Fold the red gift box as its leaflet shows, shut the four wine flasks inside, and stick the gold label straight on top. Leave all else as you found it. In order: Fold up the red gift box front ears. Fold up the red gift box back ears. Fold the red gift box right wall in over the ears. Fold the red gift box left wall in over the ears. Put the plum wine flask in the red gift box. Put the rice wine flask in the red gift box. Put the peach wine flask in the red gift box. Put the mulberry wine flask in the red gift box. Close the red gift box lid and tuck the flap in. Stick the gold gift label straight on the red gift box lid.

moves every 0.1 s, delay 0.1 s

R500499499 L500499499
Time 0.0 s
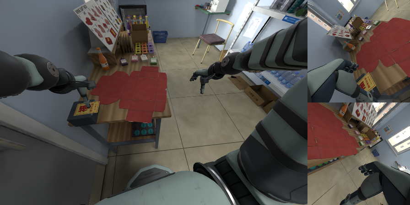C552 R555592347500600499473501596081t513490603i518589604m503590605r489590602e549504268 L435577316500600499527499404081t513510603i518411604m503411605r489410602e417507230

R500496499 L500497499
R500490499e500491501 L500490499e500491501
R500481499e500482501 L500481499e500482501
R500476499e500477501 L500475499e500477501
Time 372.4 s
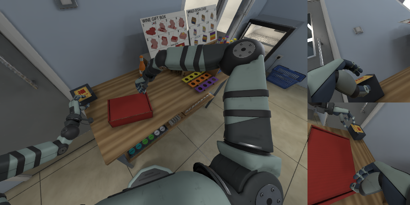C552 R483613355507599489418512556010t513528605i517551606m503550605r490551602e555536311 L396623347509550586541576451036t513485604i519437605m505436605r492466556e377580247

hold
hold
hold
R501500500 L501499500
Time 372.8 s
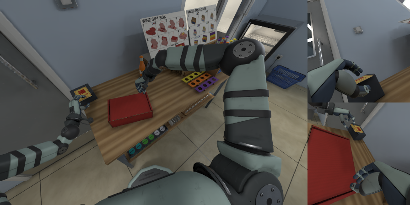C552 R483612355507599489418512556010t513528605i517551606m503550605r490551602e555536311 L396623347509550586541576451036t513485604i519437605m505436605r492466556e377580247

R502501500 L502498500
hold
L502499499
hold
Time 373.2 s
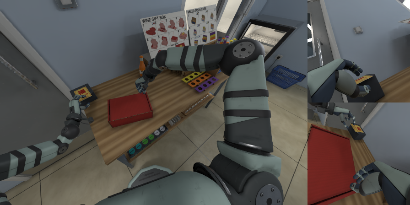C552 R483613355507599489418512556010t513528605i517551606m503550605r490551602e555536311 L397622347509550586541576451036t513485604i519437605m505436605r492466556e378580247

hold
L493499508
R501499500 L486500516
L485499518e503503508
L488499515
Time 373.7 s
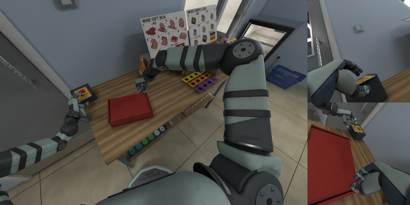C552 R483613356507599489418512556010t513528605i517551606m503550605r490551602e555536311 L393623352509550586541577451036t513485604i519437605m505436605r492466556e378580249

L493499508
hold
hold
hold
Lt500498500i500502500m500502500
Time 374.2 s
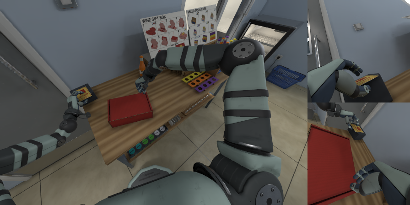C552 R483613356507599489418512556010t513528605i517551606m503550605r490551602e555536311 L390623355509550586541576450036t513485604i519437605m505436605r492466556e379580250

Lt500495500i500505500m500505500
hold
Lt500495500i500505500m500505500
Lt500496500i500505500m500505500
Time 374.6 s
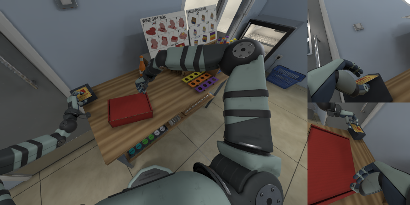C552 R483613356507599489418512556010t513528605i517551606m503550605r490551602e555536311 L390623355509550586541576450028t513481604i519441605m505441605r492466556e379580250

Lt500496500i500505500m500505500
Lt500496500i500505500m500505500
Lt499496500i500505500m500505500
Lt499496500i500505500m500505500
